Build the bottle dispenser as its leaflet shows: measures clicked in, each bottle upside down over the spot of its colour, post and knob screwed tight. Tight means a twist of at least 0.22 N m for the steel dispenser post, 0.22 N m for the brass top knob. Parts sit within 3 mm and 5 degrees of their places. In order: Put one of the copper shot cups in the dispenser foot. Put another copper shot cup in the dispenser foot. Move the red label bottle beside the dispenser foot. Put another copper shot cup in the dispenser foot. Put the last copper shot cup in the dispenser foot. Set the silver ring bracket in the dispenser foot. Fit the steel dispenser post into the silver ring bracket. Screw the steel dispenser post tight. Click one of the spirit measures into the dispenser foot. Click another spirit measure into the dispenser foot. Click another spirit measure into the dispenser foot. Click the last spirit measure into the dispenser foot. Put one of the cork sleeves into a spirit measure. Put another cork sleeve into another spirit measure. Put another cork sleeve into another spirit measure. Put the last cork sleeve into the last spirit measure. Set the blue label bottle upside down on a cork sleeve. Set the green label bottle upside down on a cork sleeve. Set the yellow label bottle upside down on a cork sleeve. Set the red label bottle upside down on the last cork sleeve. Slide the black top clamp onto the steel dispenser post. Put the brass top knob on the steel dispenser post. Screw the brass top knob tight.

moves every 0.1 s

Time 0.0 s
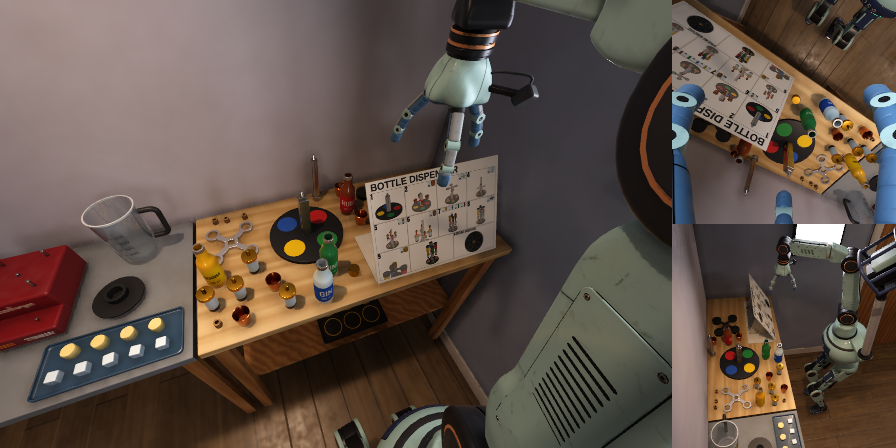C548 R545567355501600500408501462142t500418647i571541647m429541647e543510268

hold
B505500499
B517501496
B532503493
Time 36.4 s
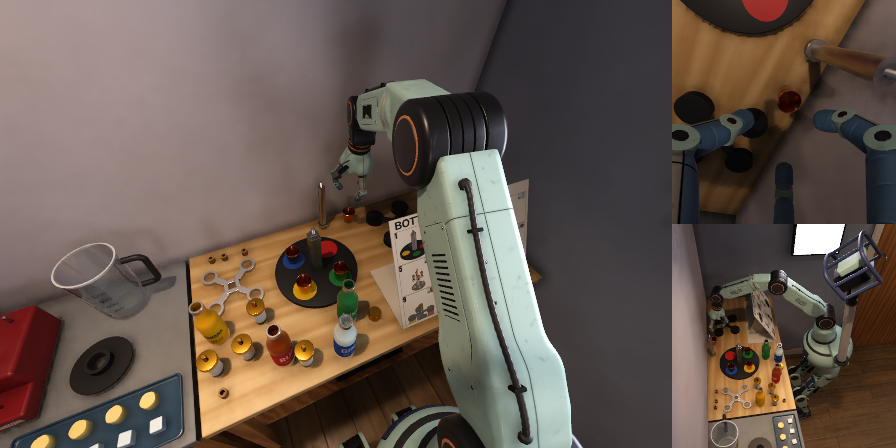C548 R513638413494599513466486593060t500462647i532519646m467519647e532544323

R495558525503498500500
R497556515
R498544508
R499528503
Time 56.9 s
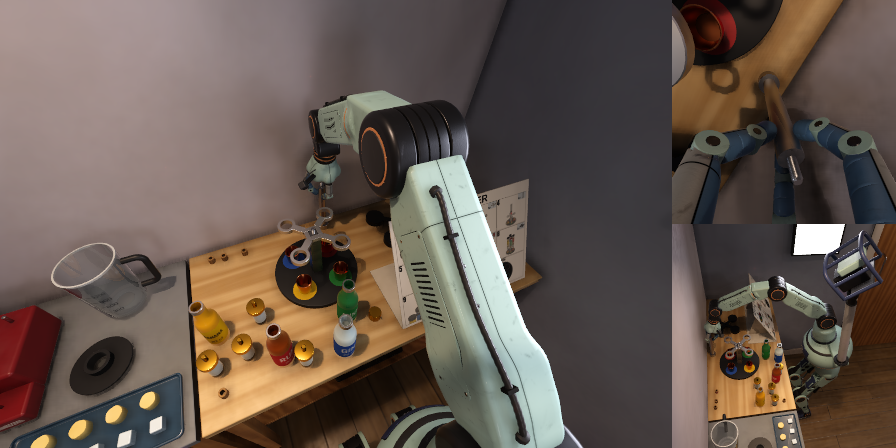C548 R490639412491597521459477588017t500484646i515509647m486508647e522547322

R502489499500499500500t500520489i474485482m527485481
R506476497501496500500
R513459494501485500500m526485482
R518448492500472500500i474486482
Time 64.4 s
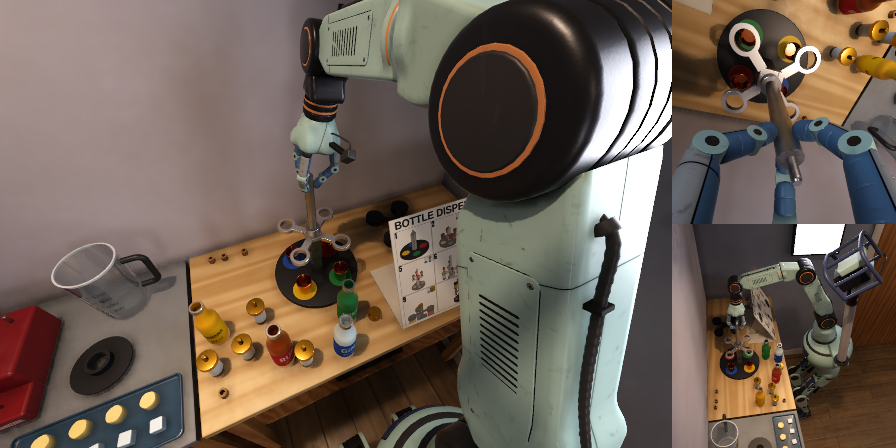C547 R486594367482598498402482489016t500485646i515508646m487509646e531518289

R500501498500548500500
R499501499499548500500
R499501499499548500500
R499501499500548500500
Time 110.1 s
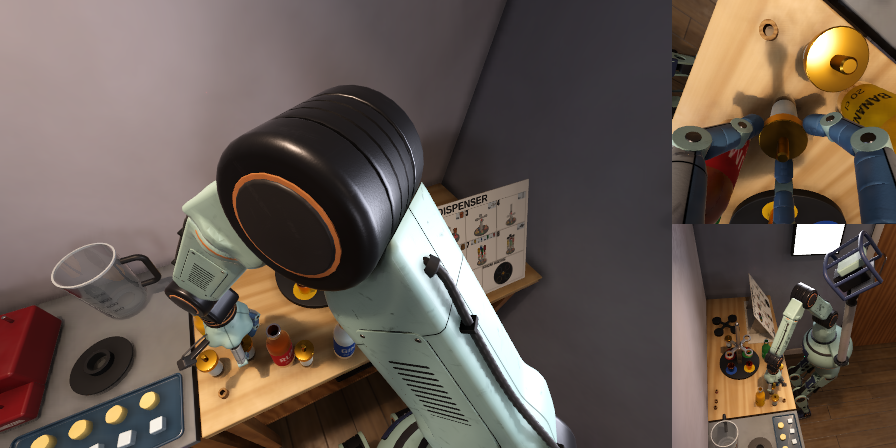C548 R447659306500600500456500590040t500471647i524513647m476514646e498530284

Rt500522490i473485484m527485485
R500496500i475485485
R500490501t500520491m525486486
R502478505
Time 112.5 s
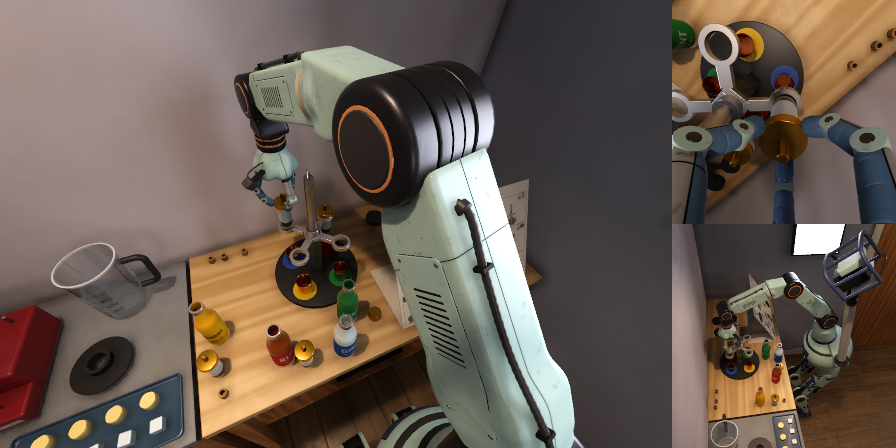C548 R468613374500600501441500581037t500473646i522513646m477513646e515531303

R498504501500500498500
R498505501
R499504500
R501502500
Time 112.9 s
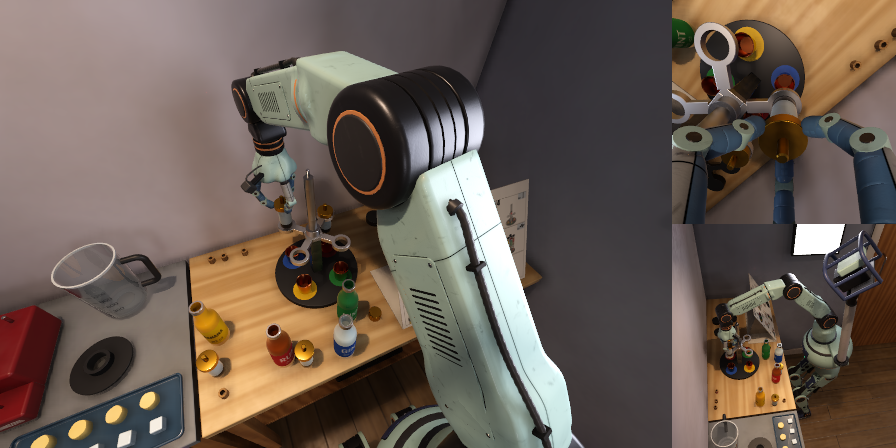C548 R468615374502600500441501581037t500473646i522513646m477513646e514532304

R501502500
Ri476485486m524485486
hold
hold
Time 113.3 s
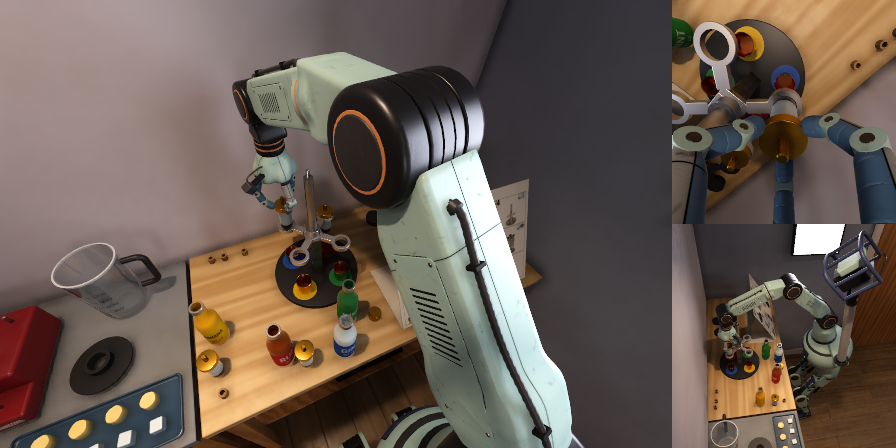C548 R468615374502600500441501581037t500473646i522513646m477513646e514533304

R500512500
R499524500499500500500
R500530500
R500530500
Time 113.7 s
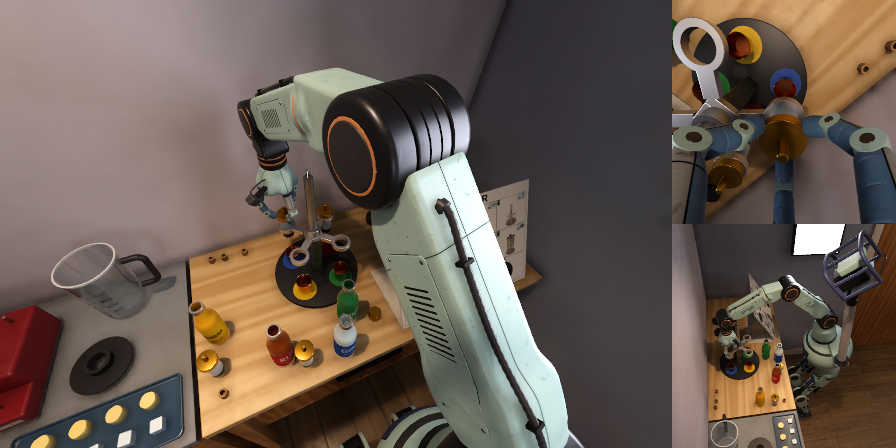C548 R468625374502600499441502581037t500473646i522513646m477513646e513535306

R500523500
R500514500
R500509500
R500506500
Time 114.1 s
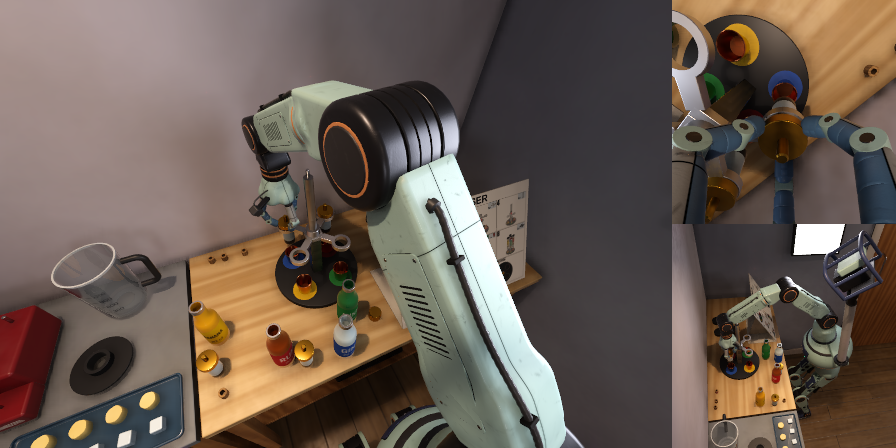C548 R467631374502600500441501581037t500473646i522512646m477513646e511537307

R500504500
R500503500
R500500500
R500498500
hold
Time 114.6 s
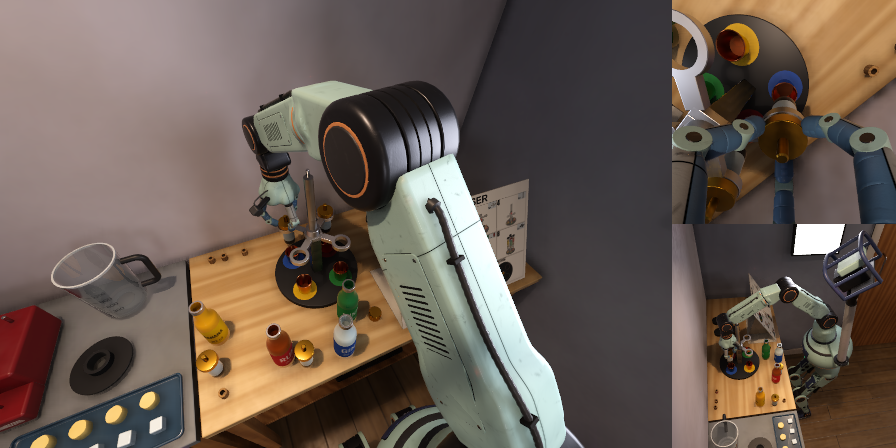C548 R467631374502600500441501580037t500473646i523513646m477513646e511537307

hold
Rt500510496i487492495m512492495
R500500500t500499500i499500500m501500500
R500499499t500498500i502501500m498501500
R500497499t500497500i503502500m497502500
R500490499t500492500i508504500m493504500
R499481498i508505500m493504500
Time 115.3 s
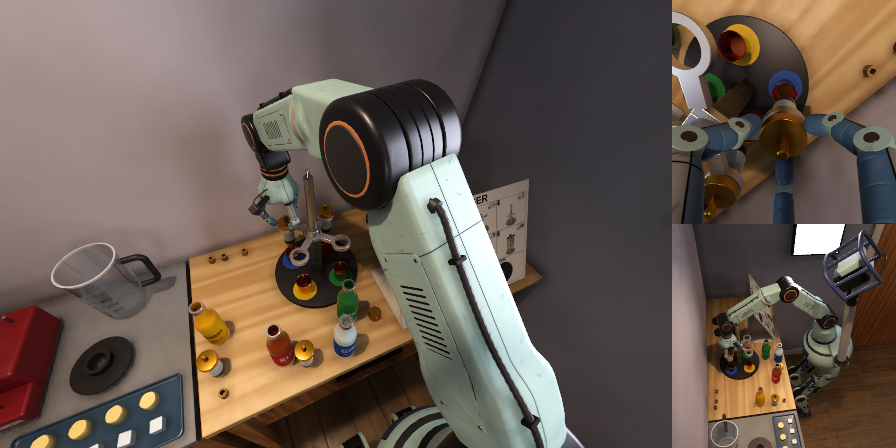C548 R467629374502600500441501580046t500468646i526515646m473516646e512536307

R497470491i506503500m495503500
R495463483
R491469470
R487481457500498500500
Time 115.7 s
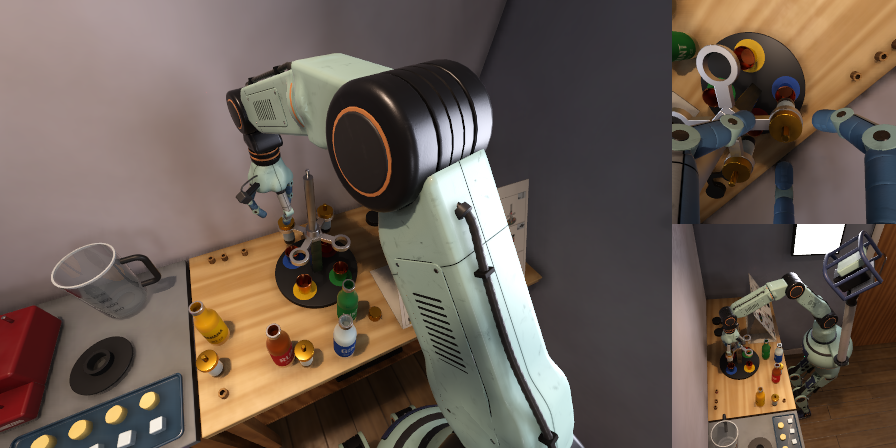C548 R465616366502600500441501581058t500463646i532518646m468519646e514530300

R483493446500489500500
R482501440499477500500
R484506437499464500500
R485509437499455501500
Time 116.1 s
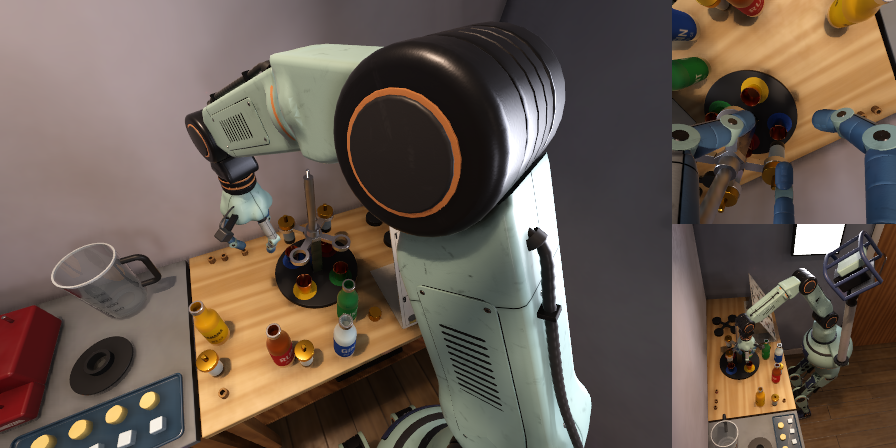C548 R458615341502600501418501557058t500463646i532518646m468519646e516521286

R481513440499451501500
R475517444499451501500
R468521447499451501500
R463523451499454501500
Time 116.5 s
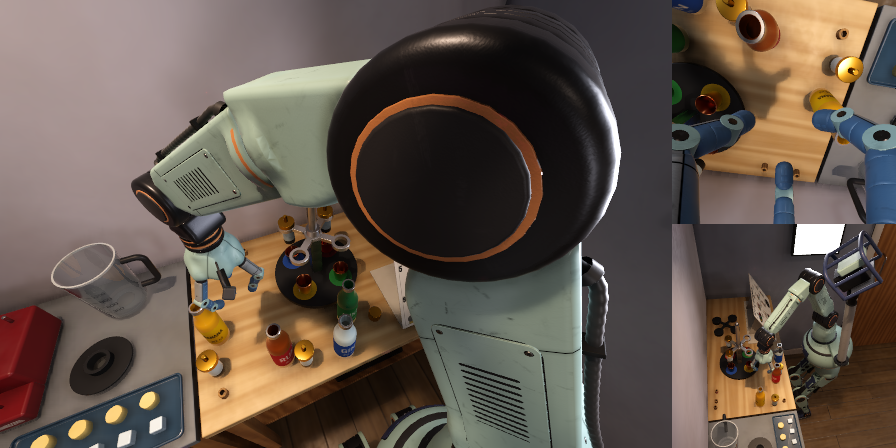C548 R447622317500600501401500487058t500463646i532518646m468519646e514519279

R463528455499468500500
R465535460499482500500
R472544469499492501500
R481548480
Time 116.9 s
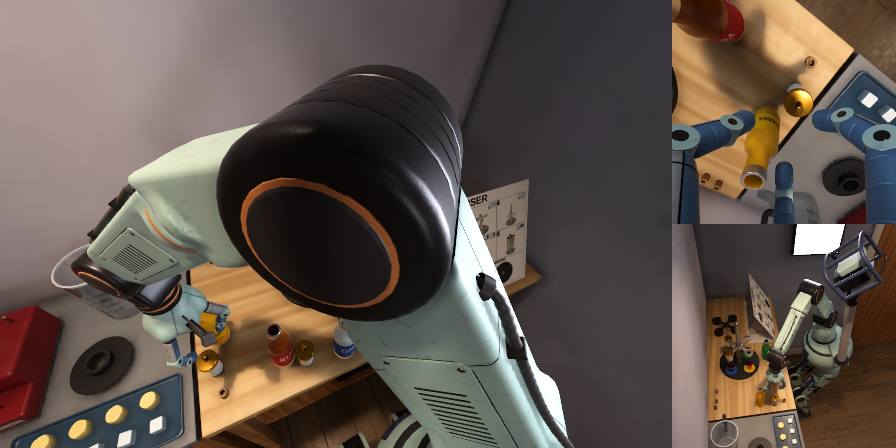C547 R432637300500600501411501455058t500463646i532518646m468519646e500526277

R491540490
R497526497
R500512500
R500504501
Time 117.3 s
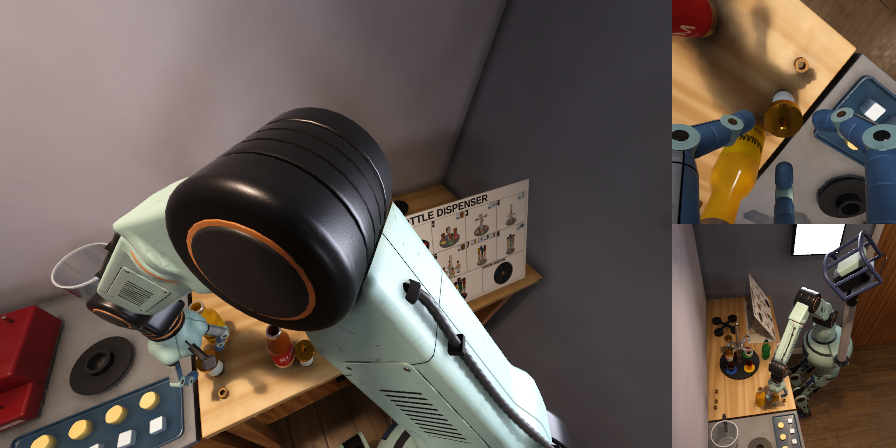C548 R430649297500600500411500455058t500463646i532518646m468519646e494531278

hold
R500500500
R500502500
R500511500
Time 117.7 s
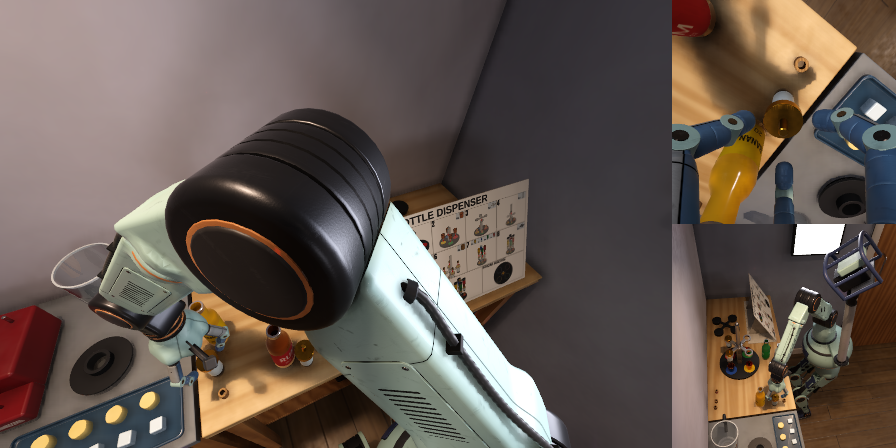C548 R430650297499600500411499455058t500463646i532518646m468519646e493531278

R500520501
R500522501
R500517500
R500509499
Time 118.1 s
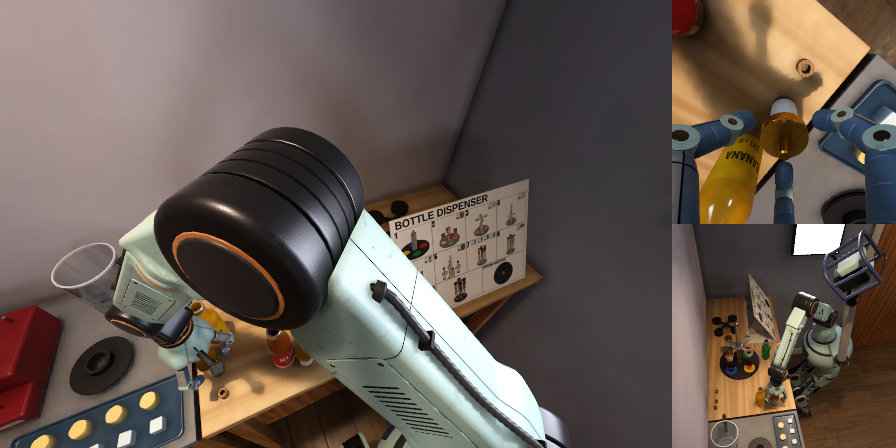C548 R430659297500600500410500455058t500463646i532518646m468519646e489535280

hold
R500500500
hold
Rt500504500i496498500m503498500
hold
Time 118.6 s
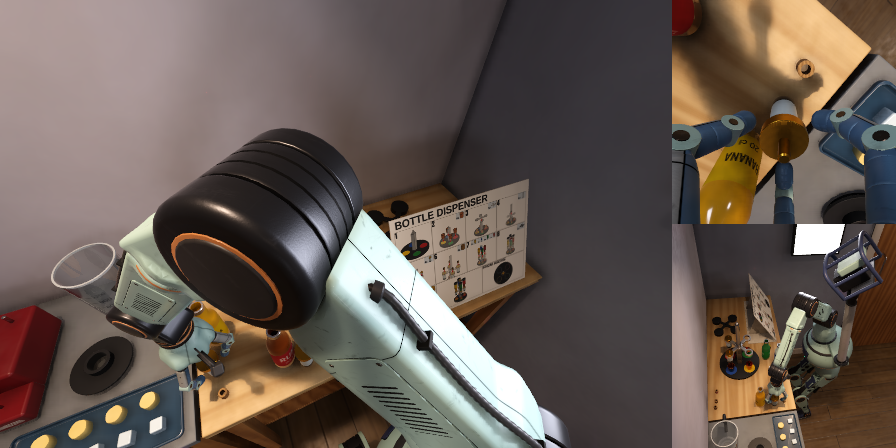C548 R430659297499600500410499455054t500465646i531517646m469518646e489535280

Ri496498500m504498500
Rt500503500i496498500m503498500
Rt500503500i496498500m503498500
Rt500503500i496498500m503498500
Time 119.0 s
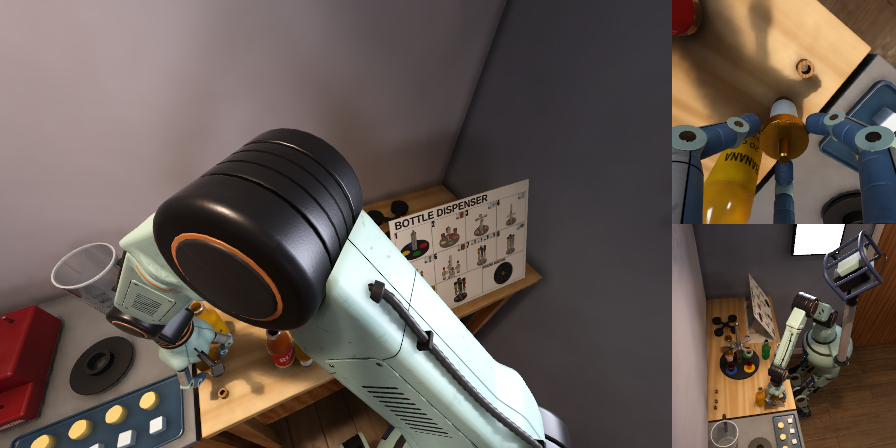C548 R430659297499600500410499455045t500469646i526515646m473516646e489535280

Rt500503500i496498500m503498500
Rt500503500i496498500m503498500
Rt500503500i496498500m503498500
Rt500502500i496498499m504498499
Rt500510496i486492493m514492494
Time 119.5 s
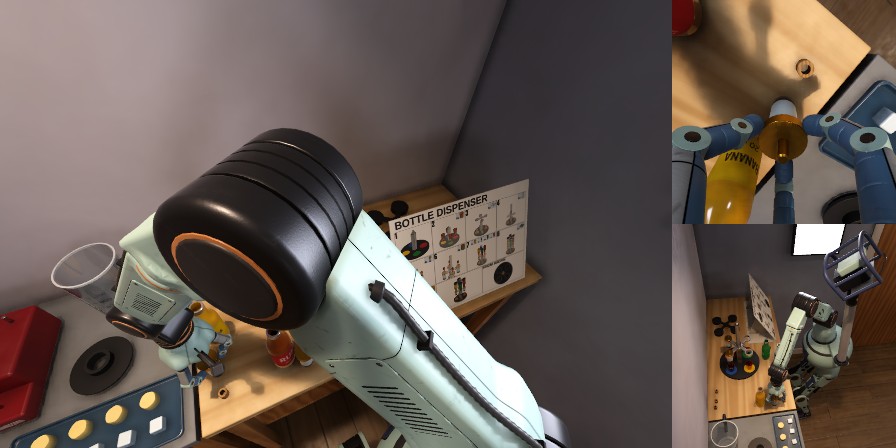C548 R430659297499600500410499455040t500471646i523513647m475514646e489535280

Rt500518493i476486487m523487488
R500499500t500520491i474485485m526485486
R500490500
R501479501m524486487
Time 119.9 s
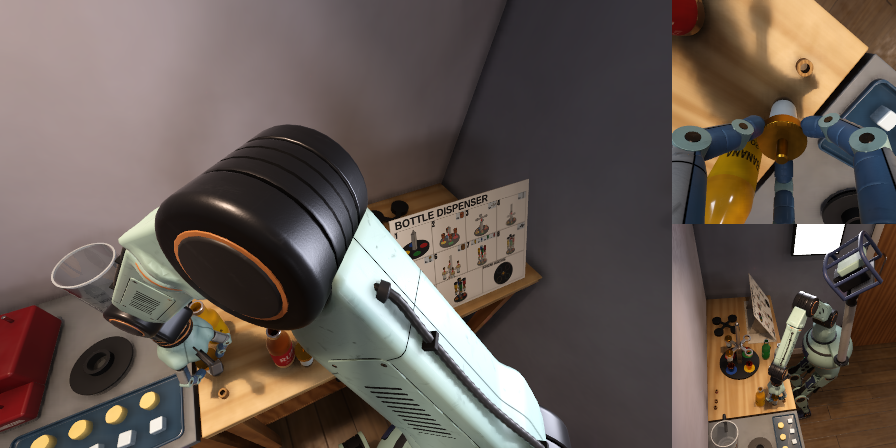C548 R430656297499600500410499455037t500473646i522512646m477513646e490534280

R504462504
R508449508
R516444515500502499500
R523446523500505499500
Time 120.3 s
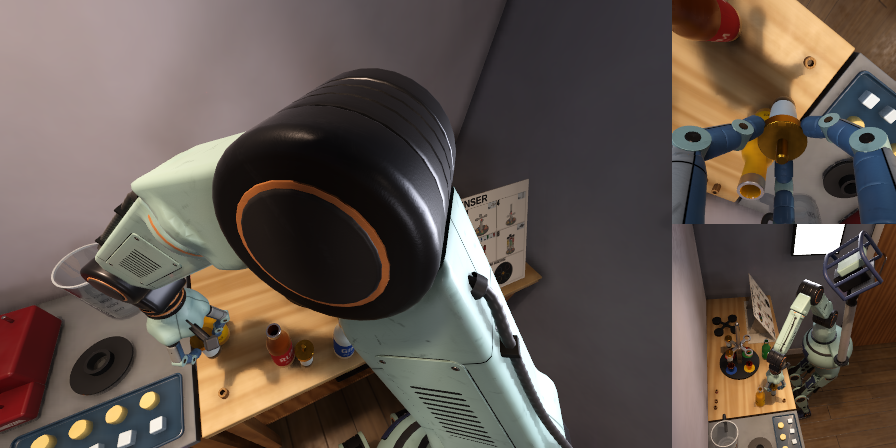C547 R435634302499600501410500457037t500473645i522513646m477513646e501525277

R531453531500513500500
R536460536500522500500
R538464539500526499500
R537465540500527499500
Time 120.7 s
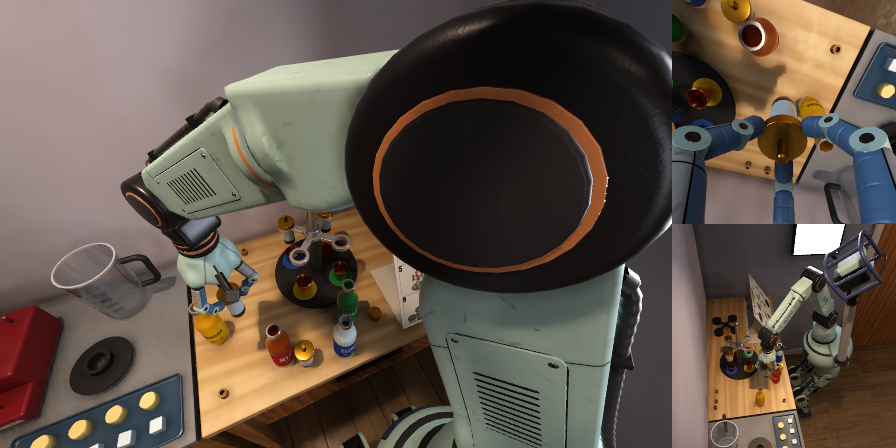C548 R450617317499600501401499488037t500473645i522513646m477513646e517518277

R537466542500528499500
R538470544500526499500
R540483546500520499500
R541497546500512499500
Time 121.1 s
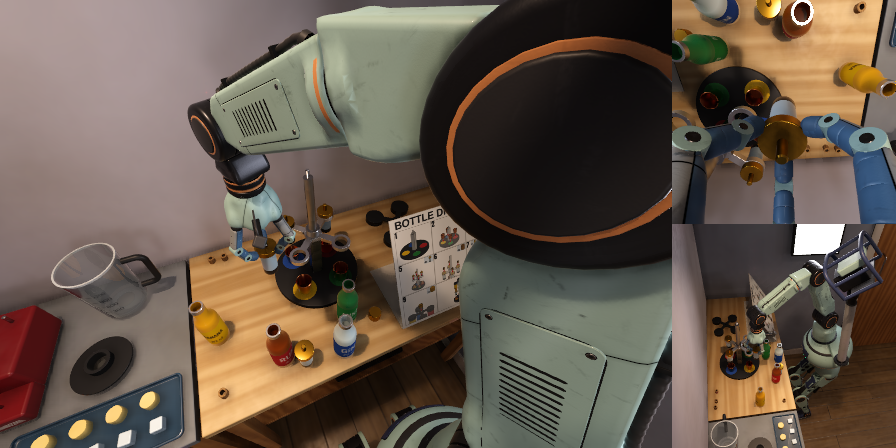C548 R467607336499600500402499521037t500473645i522513646m477513646e526515278

R537509543501506499500
R531517535
R518516521
R507510508
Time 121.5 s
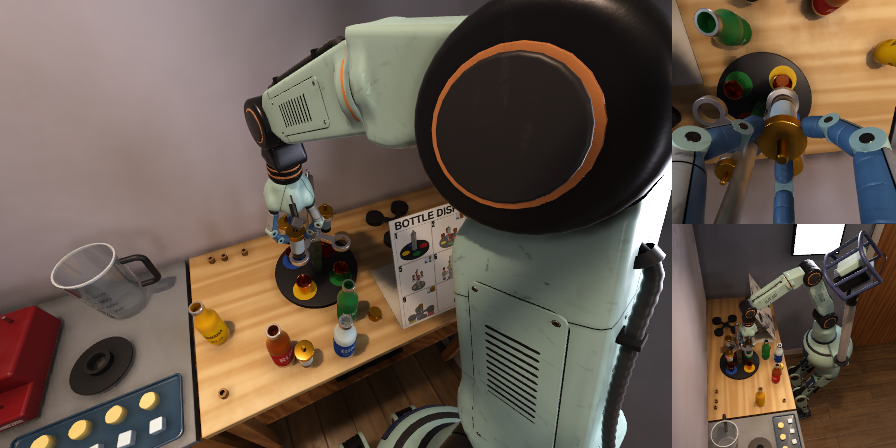C548 R478612348500600500403500524037t500473645i522513646m477513646e527517283

R501505501
hold
hold
hold
R499502500
